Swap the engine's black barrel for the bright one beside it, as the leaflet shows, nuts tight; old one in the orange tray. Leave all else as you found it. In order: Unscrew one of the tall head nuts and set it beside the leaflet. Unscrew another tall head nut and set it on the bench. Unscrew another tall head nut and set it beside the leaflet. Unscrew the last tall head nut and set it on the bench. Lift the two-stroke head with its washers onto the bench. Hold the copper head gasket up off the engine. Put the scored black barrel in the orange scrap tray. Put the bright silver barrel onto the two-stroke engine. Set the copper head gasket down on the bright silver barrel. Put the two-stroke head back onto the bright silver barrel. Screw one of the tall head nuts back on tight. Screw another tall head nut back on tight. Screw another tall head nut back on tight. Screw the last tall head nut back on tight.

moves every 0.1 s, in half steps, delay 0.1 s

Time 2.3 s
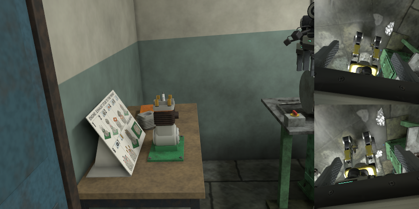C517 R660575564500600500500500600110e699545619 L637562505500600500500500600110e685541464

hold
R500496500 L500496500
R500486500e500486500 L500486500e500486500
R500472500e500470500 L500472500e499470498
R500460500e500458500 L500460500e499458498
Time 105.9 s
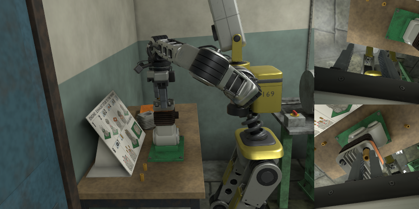C517 R493591570500600500526500596013e520548636 L500579498500600500511500599052e530535433

R500500500500388500500
R500500500500402500500
R500500500500424500510e497506499
R500500500500456500500
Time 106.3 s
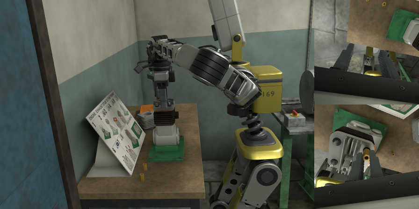C517 R493591570500600500450500587013e518552635 L500579498500600500511500599052e530535433

hold
hold
R500500500500500500500
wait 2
R500500500500538500500
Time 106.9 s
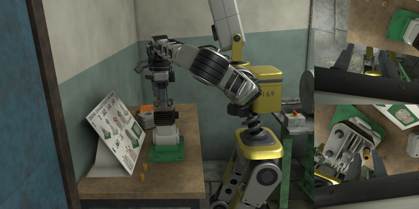C517 R493591570500600500434500575023e518552635 L500579498500600500511500599052e530535433

R500500500500578500500
R500500500500600500500
R500500500500606500500e506480500
R500500500500608500500
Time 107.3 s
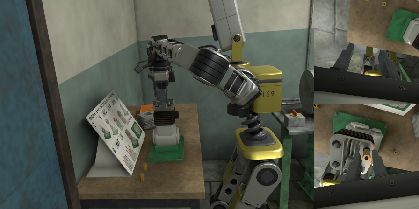C517 R493591570500600500474500597023e519551636 L500579498500600500511500599052e530535433

R500498500500608500500
R500500500500608500500
R500500500500610500500e508478499
R500500500500610500500
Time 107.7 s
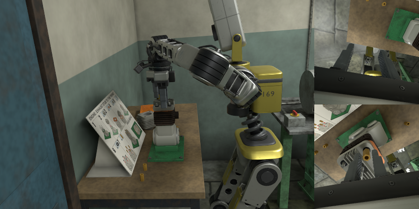C517 R493591570500600500551500586023e520547636 L500579498500600500511500599052e530535433

R500498500500608500500
R500500500500608500500
R500500500500608500500e510476499
R500500500500608500500
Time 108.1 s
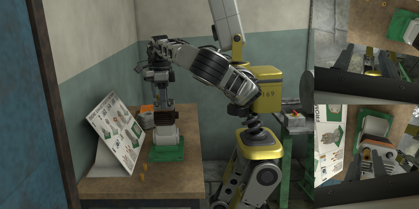C517 R493591570500600500597500524023e522543635 L500579498500600500511500599052e530535433

R500500500500608500500
R502500499500608500500
R500500500500608500500
R500500500500608500500e511474494
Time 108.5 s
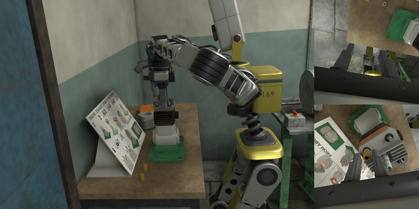C517 R493591570500600500580500440023e524537635 L500579498500600500511500599052e530535433

R500500500500610500500
R500500500501610502500
R500500500500606500500
R500498500500592500500
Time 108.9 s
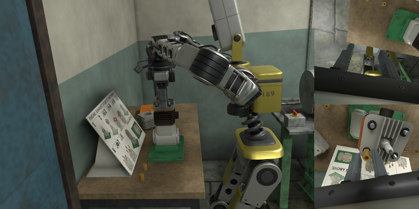C517 R493591570500600500522500402023e526533634 L500579498500600500511500599052e530535433

R500500500500574500500e510478492
R500500500500544500500
R500500500500516500500
hold
